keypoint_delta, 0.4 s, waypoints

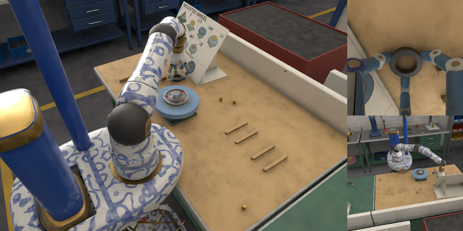R 19 744 1056, 0 100 0, -96 0 29, 52, tips 0 -34 146, 32 18 146, -27 15 146. Base. Camera 759, 0 70 72, 100 0 0

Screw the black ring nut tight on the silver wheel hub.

R496403397486500529511500472t500513496i483491494m516491493 B500500500
